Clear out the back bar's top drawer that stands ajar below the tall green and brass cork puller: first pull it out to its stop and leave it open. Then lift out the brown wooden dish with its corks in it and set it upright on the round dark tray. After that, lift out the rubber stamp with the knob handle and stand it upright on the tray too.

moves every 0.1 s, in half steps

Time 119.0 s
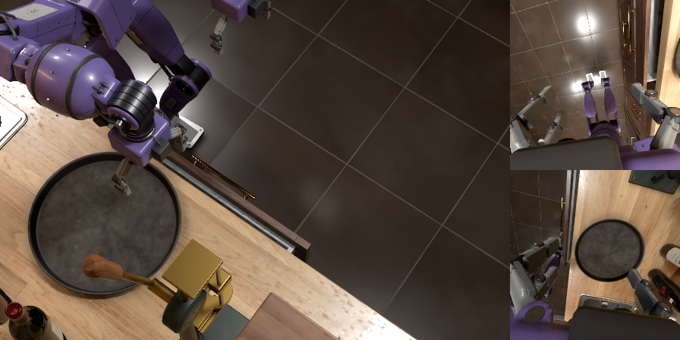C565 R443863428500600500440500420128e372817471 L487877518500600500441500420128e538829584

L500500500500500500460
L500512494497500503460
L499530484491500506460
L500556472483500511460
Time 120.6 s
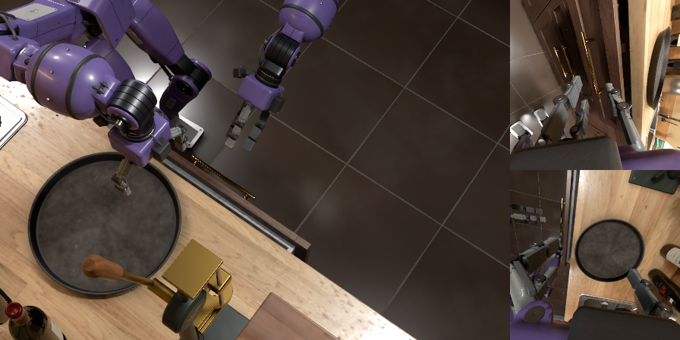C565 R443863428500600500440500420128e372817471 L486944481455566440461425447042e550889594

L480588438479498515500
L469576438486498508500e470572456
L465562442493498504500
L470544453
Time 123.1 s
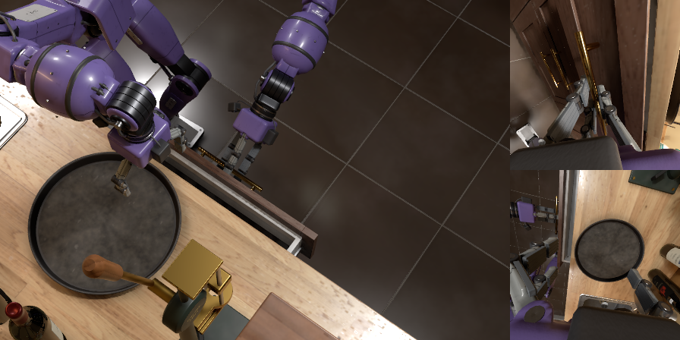C565 R443863427500600500440500420128e372817471 L482962473451557434466418454011e544908590

L559500582e522476588
L560500584
L560500584
L559500582
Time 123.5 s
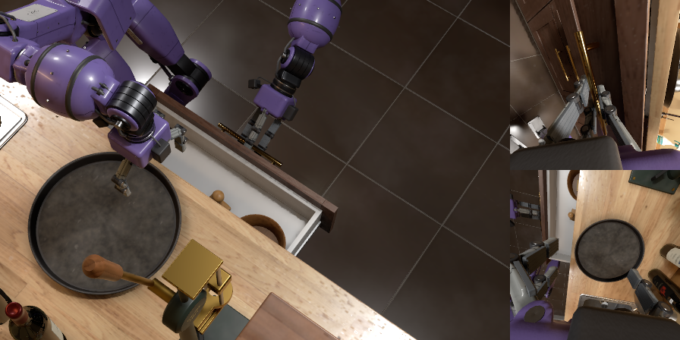C565 R443863427500600500440500420128e372817471 L495962490450557434466418454011e547905610

L559500582
L559500582
L559500582e491478582
L559500582
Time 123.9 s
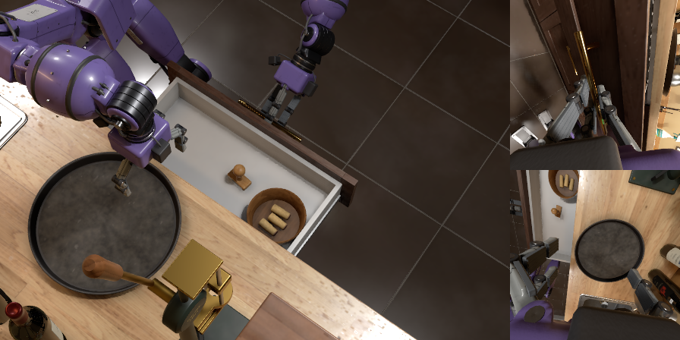C565 R443863427500600500440500420128e372817471 L508962508450557434466418455011e546902629

L559500582
L559500582
L556500579
L551500571
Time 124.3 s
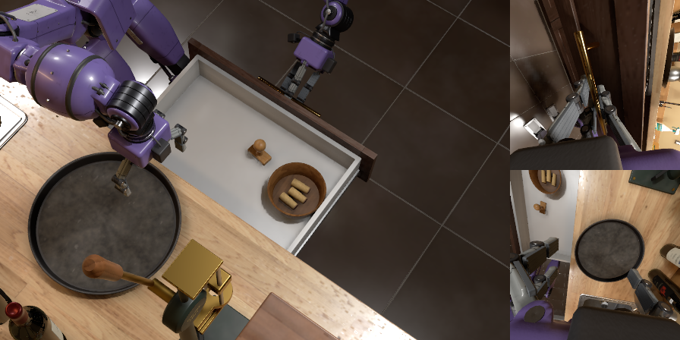C565 R443863427500600500440500420128e372817471 L521962526450556434466417455011e542899645

L544500561e476496552
L534500548e476510541
L525500537e480510531
L521500530e484510521
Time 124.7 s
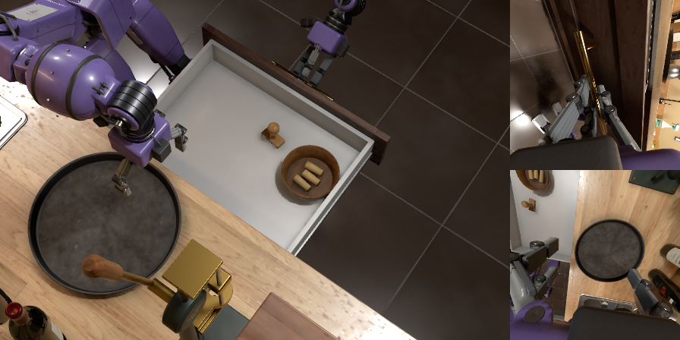C565 R443863427500600500440500420128e372817471 L530962536450557435466418454011e537900654

L520500528e483510523
L517500526e486506520
L515500521e489502517
L510500516e494498511
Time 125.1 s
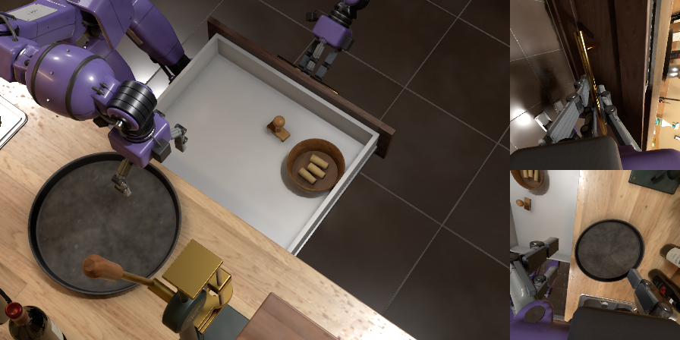C565 R443863427500600500440500420128e372817471 L533962540450557434466418454011e535902657

Le496494510
hold
hold
hold
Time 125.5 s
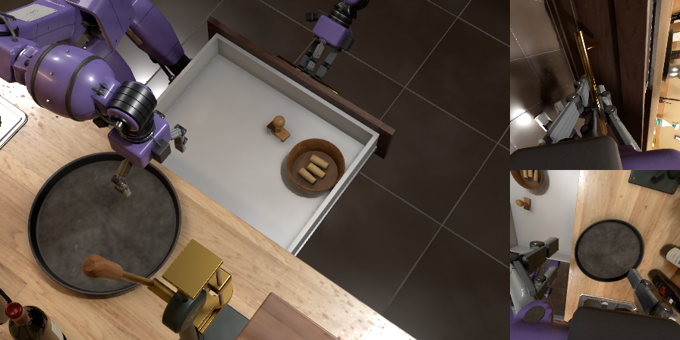C565 R443863427500600500440500420128e372817471 L533962540450557434466418454011e534903657

R501500504 L510502516
R501500504e499494499 Le496490507
Re497488497 Le494488506
Re496482496 L510504516e490492504
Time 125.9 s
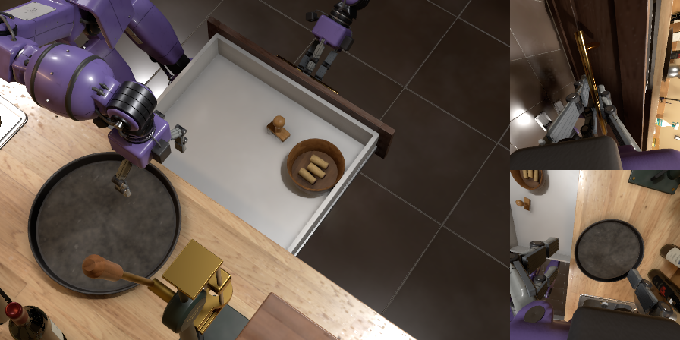C565 R443863427500600500440500420128e372815470 L533962541450557434466418454011e534902657

Re494480494 Le484498504
Re493476496 Le479502504
R501502504e493472496 Le475506503
R501500504e496468496 Le470510501
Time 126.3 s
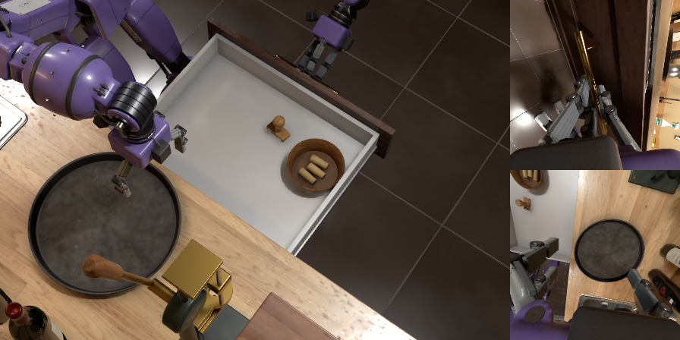C565 R443863427500600500440500420128e370810470 L533962541450557435466418454011e530904655

Re496468496 Le465514498
Re496466496 Le460518497
Re497466497 Le458520494
Re499468499 L510502516e455524491
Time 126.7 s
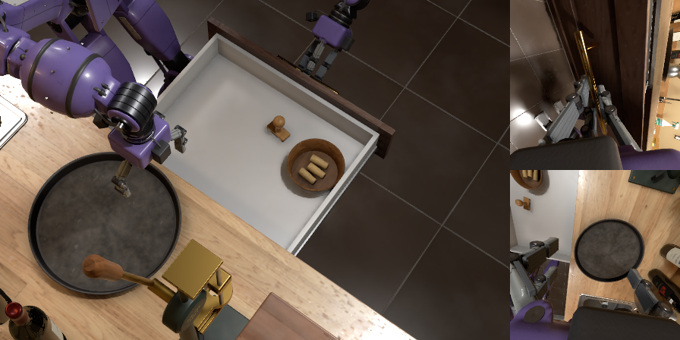C565 R443863427500600500440500420128e370802469 L532962541450557435466418454011e523908653

R501496504e500472500 L511502514e455526489
Re500476500 Le456526487
L511500514e462522490
R501496504 Le475514497
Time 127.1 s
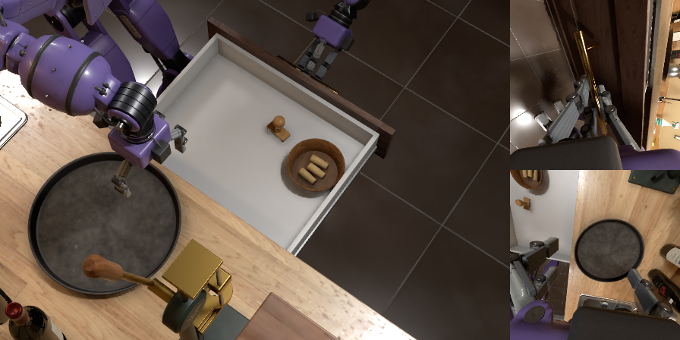C565 R443863427500600500440500420128e370797469 L532962541450557435466418454011e514914648

hold
hold
R499514507500500500460 L507500510500498497531
R493538510501500499460 L504500504
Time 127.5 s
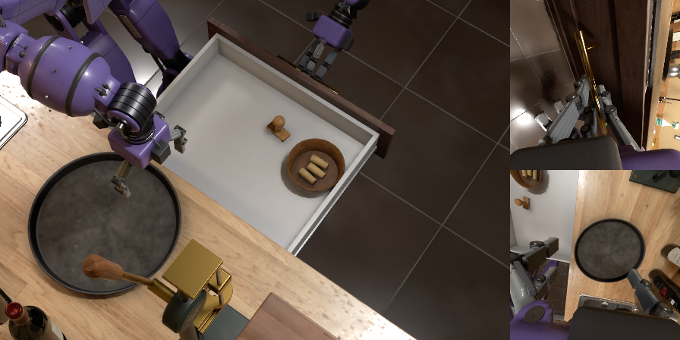C565 R443864428500600500440500420128e369797469 L532962541450557435466418454011e513915648

R486566514503500497460 L503500503
R482586515504500496500e468542481
R484598515504500496460e475538483
R490596516506500497460e485534484
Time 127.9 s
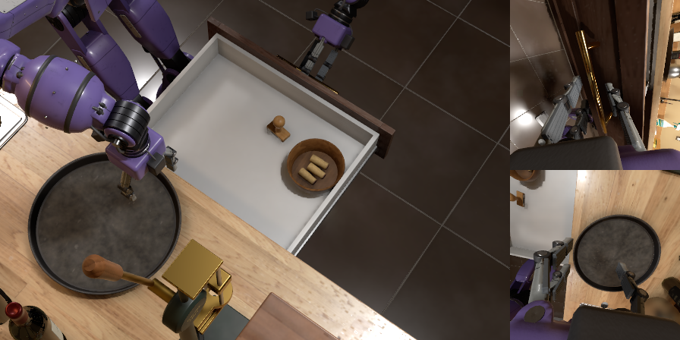C565 R439885431503600503441504420087e363806465 L533962541451557434466418454042e513915648

R503582517506500497460e493540479 L503496503
R518564518504500496460e499550473 L508490511
R525554517503500497460e514528480 L511486514500500500518
R532548513503500497469e547480496 L514484520
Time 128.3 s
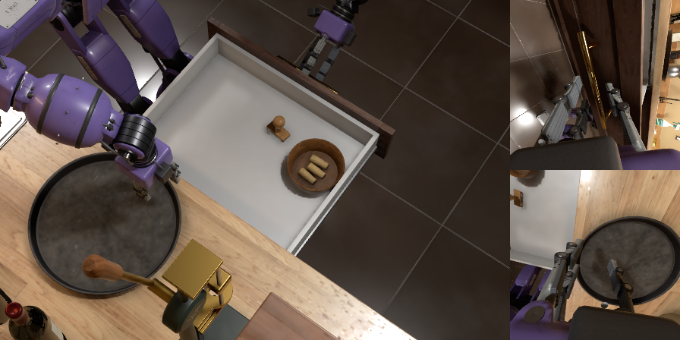C565 R443900435505600507440508420046e364814460 L534960544451557434466418454042e513914650

R545534511503500497500 L520476526
R554528514503500497500 L524472530
R562528517503500497500 L527470535e500488517
R581528519504500496500 L532462544e496494516
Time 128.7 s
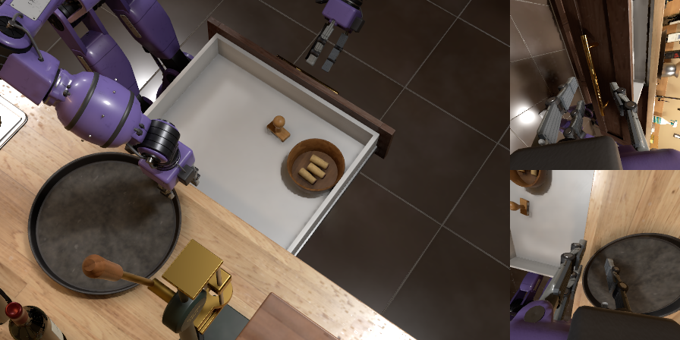C565 R455907438506599509441511420043e381805461 L540953551451558434466418454060e514911653

R596528520503500494500e596500495 L532462544e494496511
R602528523503500494500e583524488 L525470534e496498507
R600530524504500496500e576538486 L514482520e497500503
R600532524504500496500e572546488
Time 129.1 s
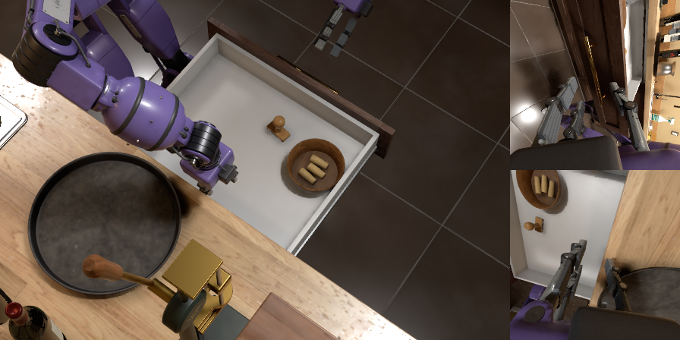C565 R477914443508599513441515421043e401809458 L545948557451557434466418454060e513910655

R600530524503500494500e568552489 L501498501
R596532523503500494500e571552495
R585532523e554562492
R564528521501498496500e527574485 Le501500499
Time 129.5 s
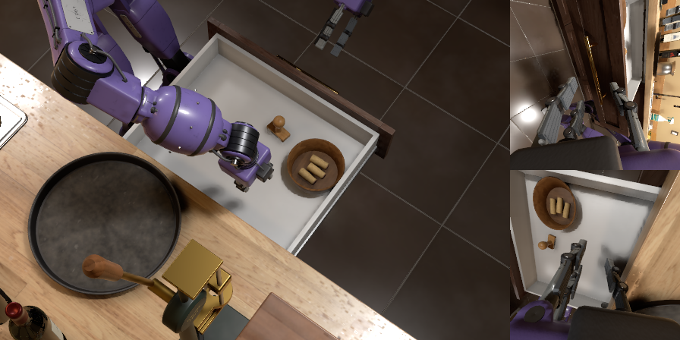C565 R495920447510598515441517421043e415821456 L545948558451557434466418454060e513910655

R542522514e503582480 Le501500499
R523512506501500496500e494558486
R508504500500502497500e492522494
R503498500
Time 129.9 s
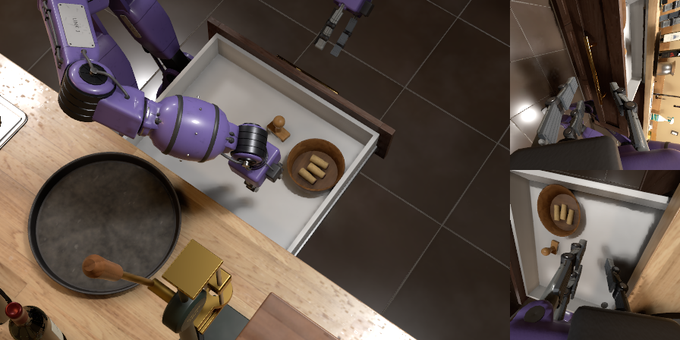C565 R500923449511598515441519421043e416833454 L545948557451557434466418454060e513910655

hold
hold
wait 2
R496494496
R490486487497500500500
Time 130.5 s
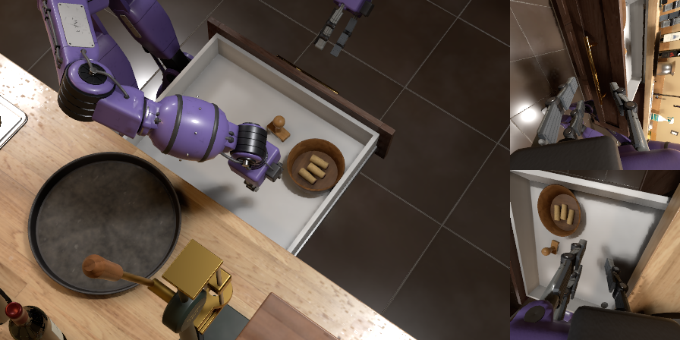C565 R500922449511598515441519421043e415833454 L545948557451557434466418454060e513910655

R480476477494502500500
R472466469492502503500
R462458462490502504500e469464500
R452452457490504504500e460462500
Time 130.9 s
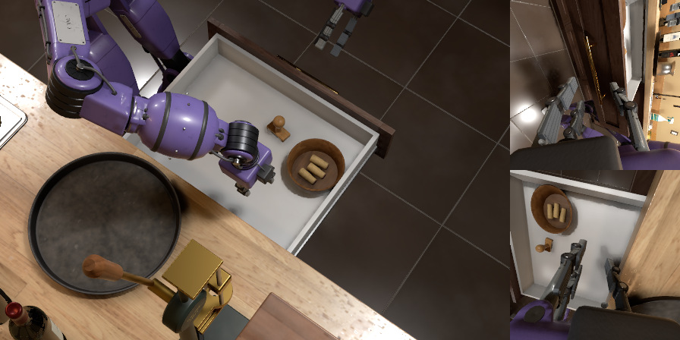C565 R494916442510599509440513421043e410828453 L545948557451557434466418454060e513910655

R445444453490504504500e452460503
R435440452487504504500e443460503
R424440452489506506500e434464504
R418438454490508504500e428466507
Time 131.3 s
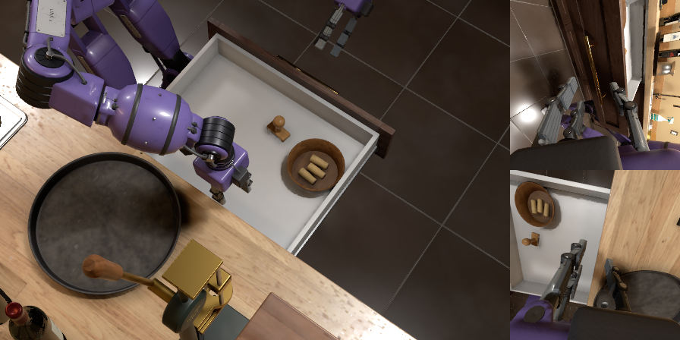C565 R480902432508600500437505422043e396819454 L545948557451557434466418454060e513910655

R411446461493510504500e422476507
R407452469493510504500e418486508
R407460474496510504500e417494510
R408476487500508503500e417508510
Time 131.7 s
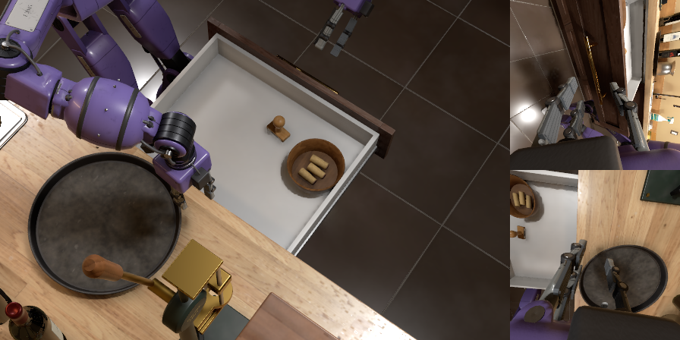C565 R460892425506600495431500427043e378816456 L545948558451557434466418454060e513910655

R414486498501508501500e415518511
R421498508504506501500e424534508
R433508518508504500500
R445518527510502499500
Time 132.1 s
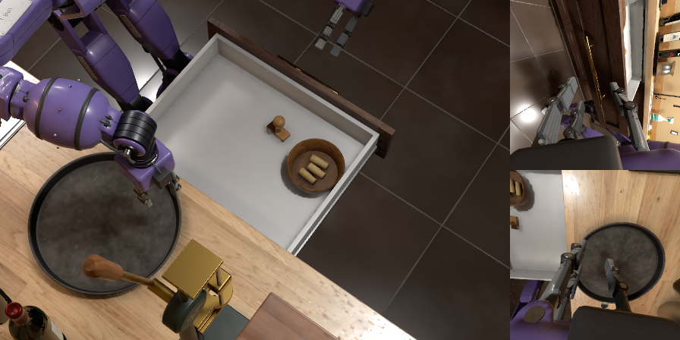C565 R443891427506600497428503430043e360823458 L545948557451557434466418454060e513910655

R459524532510498499500e449560503
R473530541511496497500e462570498
R487532547513494496500e472572497
R496532547513492496500e479564498
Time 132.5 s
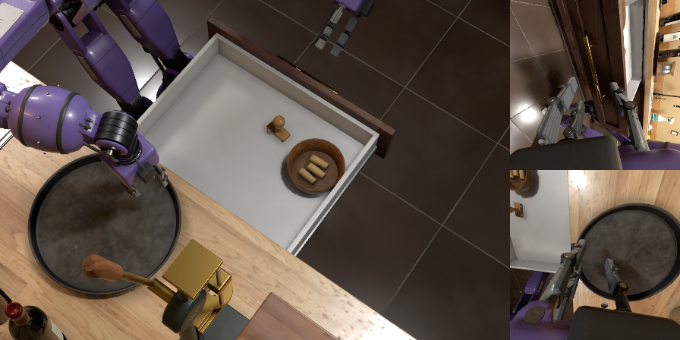C565 R436897436509599505430510429043e350838458 L545948557451557434466418454060e513910655

R503532548511490497500e490566496
R510528547510490496500e497564494
R515522544509490494500e504558496
R514518540507490496500e503548497
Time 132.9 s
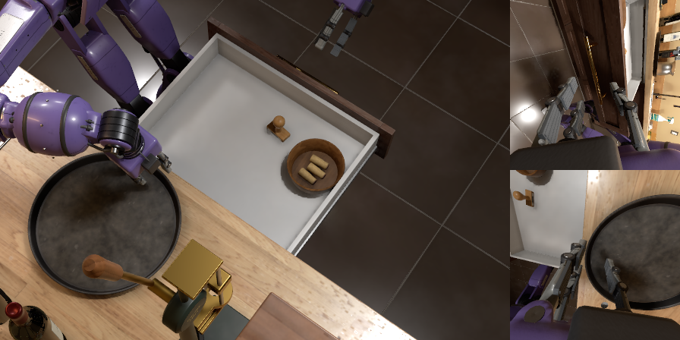C565 R438903446512598513436518425043e349851458 L545948557451557434466418454060e513910655

R514514534507490496500e506540497
R513510527506492497500e508534497
R511510520504494499500e506524497
R507506513e504514499
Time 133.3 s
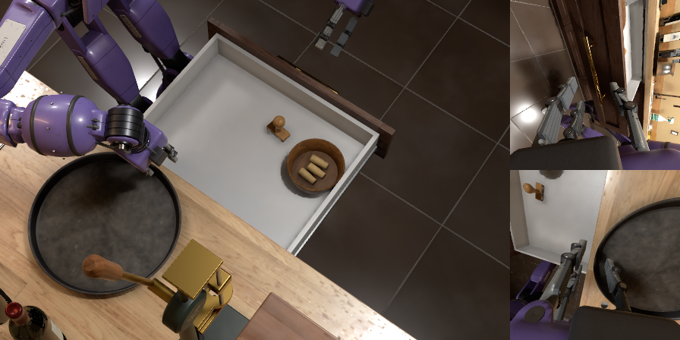C565 R441906452513598518442522422043e351859457 L545948557451557434466418454060e513910655

hold
hold
hold
hold
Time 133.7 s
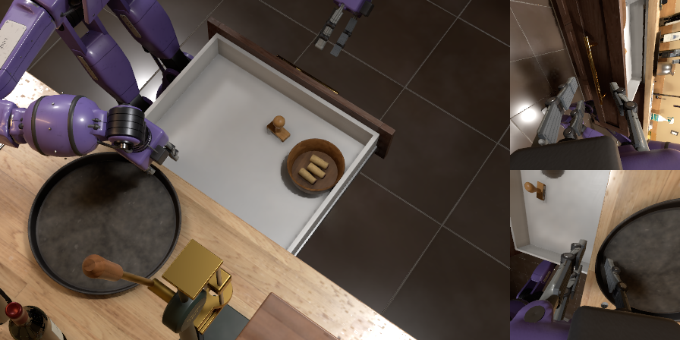C565 R441906453513597518442522422043e351859457 L545948557451557434466418454060e513910655

R520504500
R542510500
R565514500
R579518500
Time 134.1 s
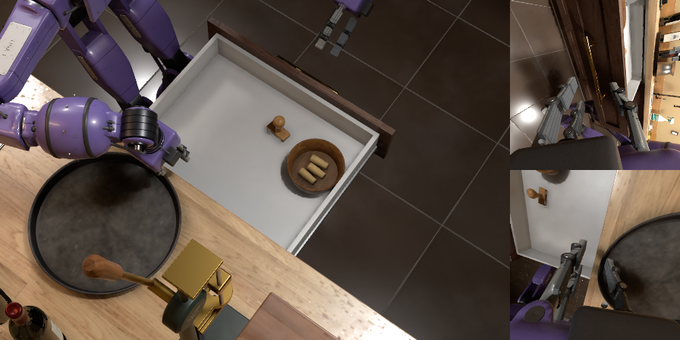C565 R449908453513598518442522422043e359858453 L545948557451557434466418454060e513910655

R592520502
R602522503
R606526505
R606530505
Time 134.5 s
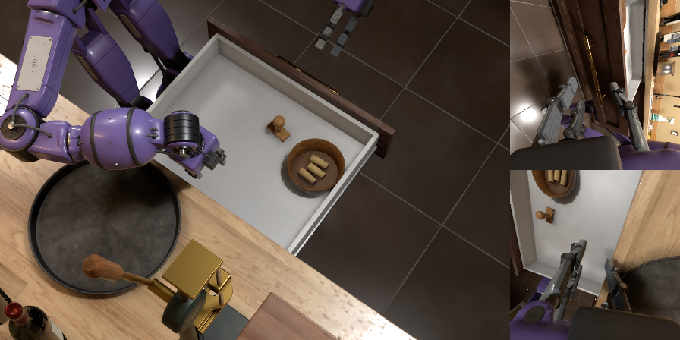C565 R471913453513597519442522422043e381869448 L545948557451557434466418454060e513910655

R605534506 L500500500
R602536506
R602540506
R599546506
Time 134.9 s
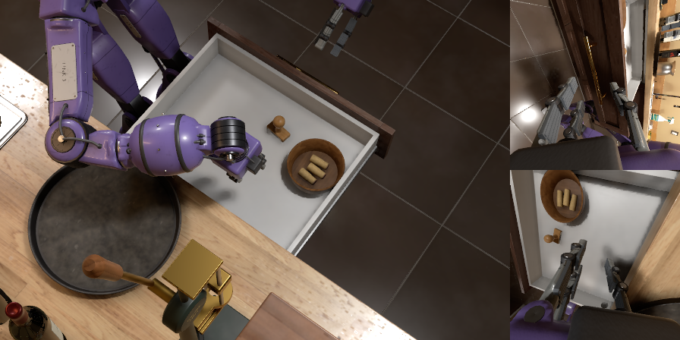C565 R491920453512597519442522422043e404878448 L545948557451557434466418454060e513910655

R598550507
R595554507
R590558509
R586562510
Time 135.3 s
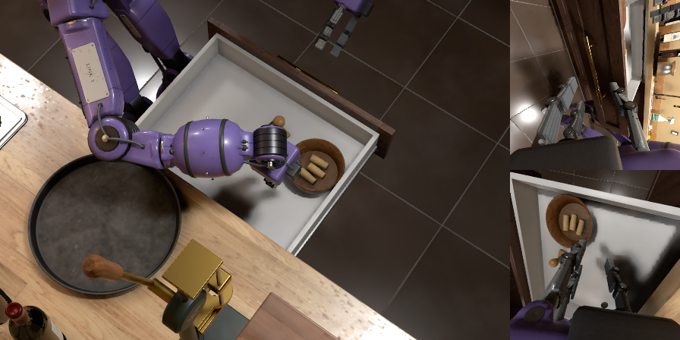C565 R514932455512597519442522422043e424884454 L545948557451557434466418454060e513910655

R566558510
R537552509
R514536506
hold
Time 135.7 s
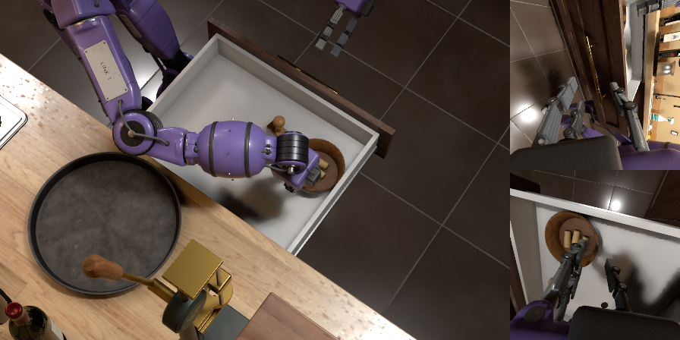C565 R524943457513597519442522422043e433888459 L545948557451557434466418454060e513910655

R500504500
hold
hold
hold
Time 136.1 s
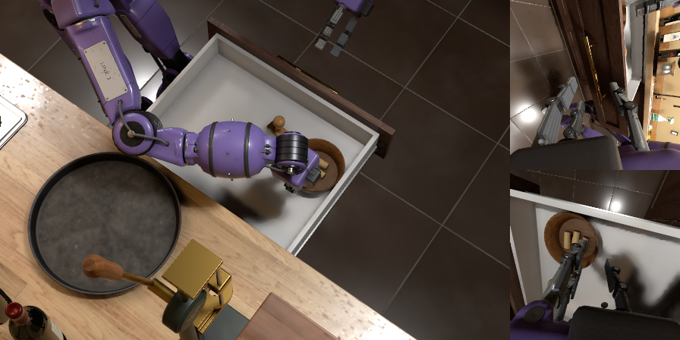C565 R524944457513597518442523422043e433888459 L545948557451557434466418454060e513910655

R503516503
R506536509
R508556511
R510564513
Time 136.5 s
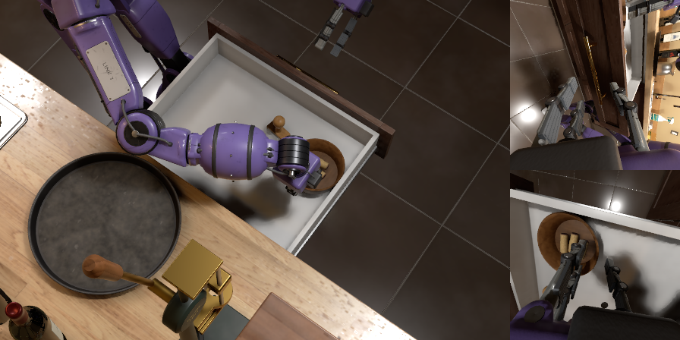C565 R526953459513597519442523422043e434891461 L545948557451557434466418454060e513910655

R508554511
R504536507
R503516503
hold
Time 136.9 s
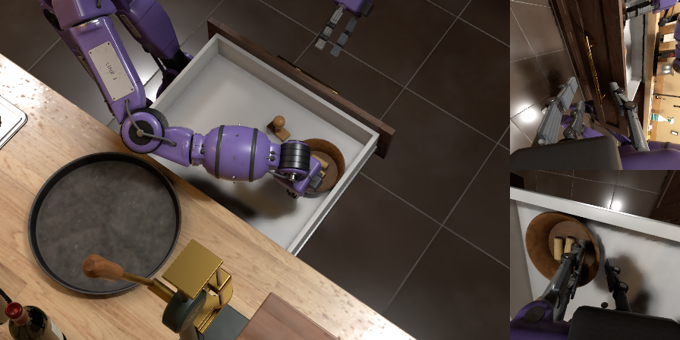C565 R527959460513597518442523422043e436894464 L545948557451557434466418454060e513910655

R500500500
R499500501500500500460
R500500500500500500460
R500500500500500500460
hold
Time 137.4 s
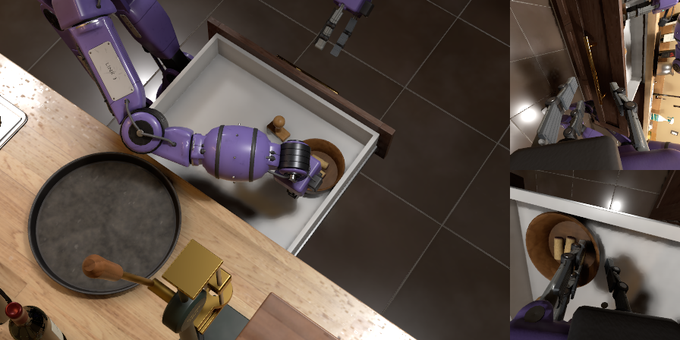C565 R527959460513597518442523422043e436894464 L545948557451557434466418454060e513910655

hold
R500500500500500500462
hold
hold
